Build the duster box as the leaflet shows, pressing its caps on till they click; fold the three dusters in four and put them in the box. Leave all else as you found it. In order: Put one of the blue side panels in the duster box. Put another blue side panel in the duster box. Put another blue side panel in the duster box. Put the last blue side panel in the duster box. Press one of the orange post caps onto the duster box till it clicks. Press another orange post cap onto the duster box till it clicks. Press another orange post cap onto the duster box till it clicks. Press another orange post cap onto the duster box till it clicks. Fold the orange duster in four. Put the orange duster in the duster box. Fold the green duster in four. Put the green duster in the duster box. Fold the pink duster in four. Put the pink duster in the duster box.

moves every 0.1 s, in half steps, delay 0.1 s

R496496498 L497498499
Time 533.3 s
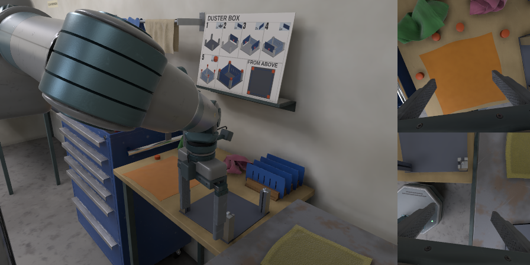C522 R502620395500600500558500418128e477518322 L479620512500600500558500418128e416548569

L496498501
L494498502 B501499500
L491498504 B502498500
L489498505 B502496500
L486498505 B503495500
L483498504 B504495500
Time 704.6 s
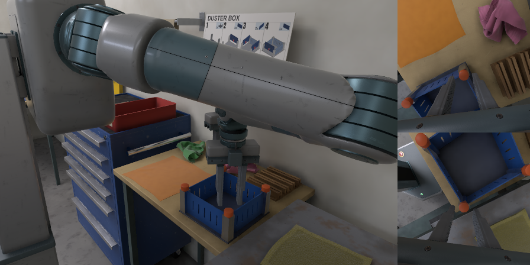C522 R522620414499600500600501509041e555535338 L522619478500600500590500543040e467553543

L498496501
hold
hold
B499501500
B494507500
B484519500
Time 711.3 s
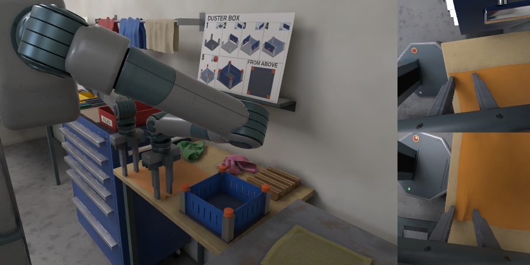C522 R470650469500600500574500567031e528563412 L432650508500600500574500567040e382570576

R506500505500500500493 L506502505500500500490
R507500507500500500490 L506502505500500500490
R507500507500500500493 L506502505
R506500505502500499490 L507502507500500500490
R507500507 L507502507502500499490
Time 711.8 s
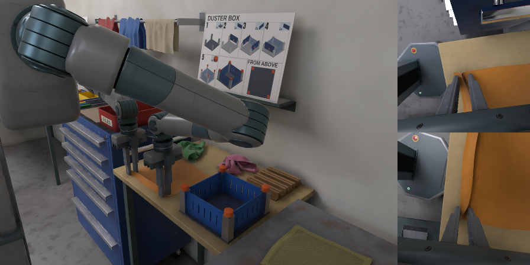C522 R471650470500600499574500567011e528562412 L433650509500600499574500567011e382570576

R507500507502500499495 L507502507502500499495
R510500508500500500495 L507502507500500500495
R509500506 L508502509
R506500505
hold
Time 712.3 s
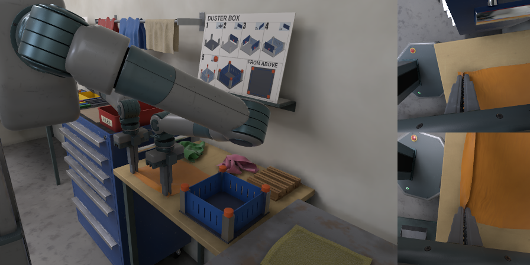C522 R473650472500600499574500567003e529562412 L435650511500600499574500567003e383569577

L501502502
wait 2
R503496501 L501496502
R504490502 L502492503
R506480505 L506480505
R508468509499500503500 L510468508499500503500
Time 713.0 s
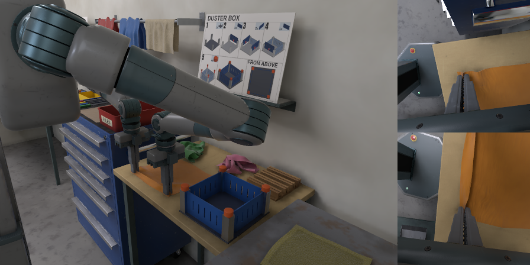C522 R473649472500600500574500567003e529561412 L436649512500600499574500567003e383569577

R513460513 L512460511
R519456516498500504500 L516456516498500504500
R521456520495500503500 L521456520498500504500
R524458525495500503500 L526456524496500505500
R526462528496500505500 L528462527495500506500
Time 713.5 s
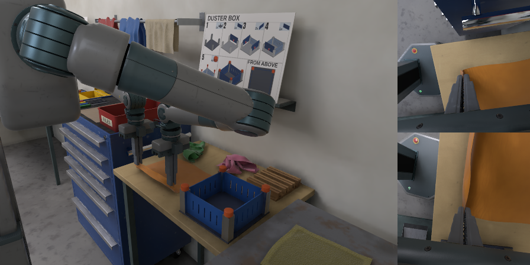C522 R477641476498600498574503567003e531556413 L439641515498600498574503567003e385564579

R529466528495500506500 L530466530495500506500
R533470531495500506500 L532470529495500506500
R534474532495500506500 L533474531495500506500
R535480534495500506500 L535480534495500506500
R535486534495500506500 L536486536495500506500
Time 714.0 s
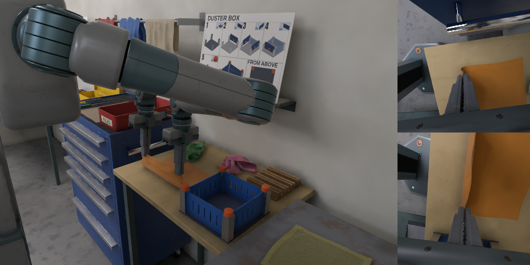C522 R484635483494600494574509567003e532550416 L446635522493600494574509567003e387558582

R536490536495500506500e499482523 L538490534495500506500
R538494534495500506500 L538494534495500506500
R538500534495502506500 L538500534495500506500
R538506534496502505500 L535506534496500505500
R536512536496500505500 L537512533496500505500
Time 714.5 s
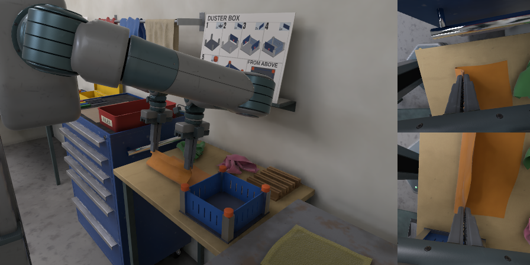C522 R492634490489599489573516566003e532547421 L454634530488599489573516566003e391554582

R535516534496500505500 L534516532496500505500e527498494
R533522531496500505500 L533522531496500505500e527498494
R531528527496500505500 L530526530495500503500
R529534524496500505500 L527534525495500503500
R525538522 L525538522496500505500
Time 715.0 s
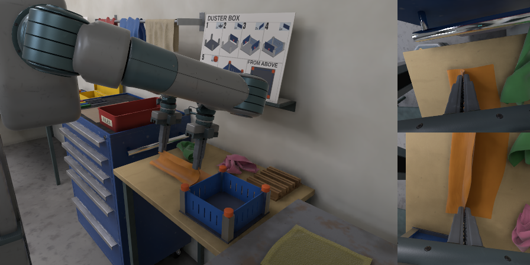C522 R499639497484598486572521566003e529549427 L461639537485598486573521566003e396554581

R520538518497500502500 L520540518
R515536514 L516536513
R510528510498500501500 L511528509498500501500
R506520505 L506518505
hold
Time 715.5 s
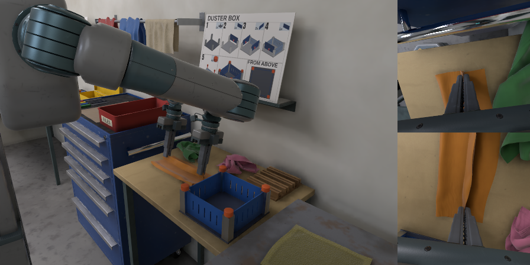C522 R503646501482597484572524565003e525553432 L465646540482597484572524565003e399557578

R502504499 L499504498
L499500498
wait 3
L501498497
R499498496 L501498494
hold
